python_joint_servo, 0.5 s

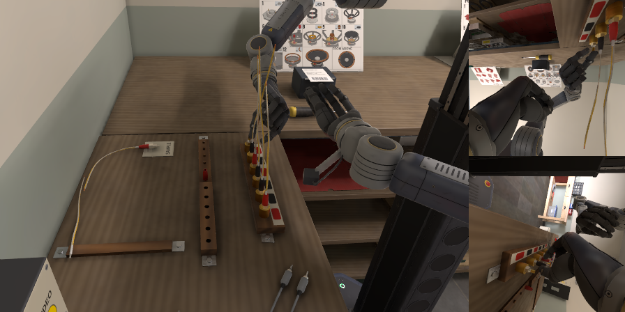R joints 90 82 -134 116 -38 42 6, 288 -153 73, 57 54 -62, -69 73 -1, 7, tips 14 31 124, 15 62 125, 7 44 64, -10 41 58, -22 41 52. L joints -48 -33 3 124 88 -46 130, 196 -106 197, 34 -82 46, 48 57 66, 0, tips 15 -41 123, 22 -51 126, 4 -50 125, -12 -51 122, -27 -53 109. Torso joints 628. Base. Camera 466 542 493, -14 -82 -56, -99 15 3
right.servo_j([1.578, 1.438, -2.332, 2.022, -0.671, 0.725, 0.107])
right.gripper.move(0.007)
right.move_thumb(0.014, 0.031, 0.124)
right.move_index(0.015, 0.062, 0.125)
right.move_middle(0.007, 0.044, 0.064)
right.move_ring(-0.010, 0.041, 0.058)
right.move_little(-0.022, 0.041, 0.052)
left.servo_j([-0.833, -0.572, 0.054, 2.172, 1.531, -0.805, 2.267])
left.gripper.move(0.000)
left.move_thumb(0.015, -0.041, 0.123)
left.move_index(0.022, -0.051, 0.126)
left.move_middle(0.004, -0.050, 0.125)
left.move_ring(-0.012, -0.051, 0.122)
left.move_little(-0.027, -0.053, 0.109)
torso.move(0.628)
base.move(0.000, 0.000, 0.000)

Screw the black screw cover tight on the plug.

right.servo_j([1.079, 1.493, -2.102, 1.492, -0.649, 1.559, -0.187])
right.gripper.move(0.009)
right.move_thumb(0.015, 0.029, 0.124)
right.move_index(0.015, 0.064, 0.125)
right.move_middle(0.006, 0.043, 0.072)
right.move_ring(-0.010, 0.040, 0.065)
right.move_little(-0.021, 0.038, 0.058)
left.servo_j([-0.833, -0.574, 0.053, 2.172, 1.531, -0.805, 2.266])
left.move_thumb(0.015, -0.044, 0.123)
left.move_index(0.021, -0.048, 0.125)
left.move_middle(0.005, -0.049, 0.124)
